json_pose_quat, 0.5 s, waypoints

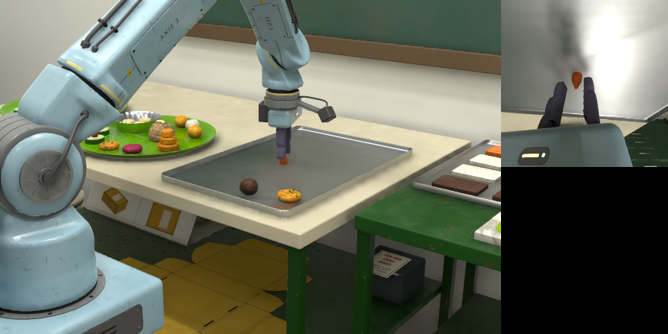R 620 20 32, 0 0 -100, -92 -38 0, 28. Camera -417 -755 435, 73 60 -32, 63 -77 0
{"arm": {"position": [0.620, 0.020, 0.032], "rotation": [0.001, 0.832, -0.555, -0.001], "gripper": 0.028}}

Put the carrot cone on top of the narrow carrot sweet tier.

{"arm": {"position": [0.623, 0.021, 0.018]}}
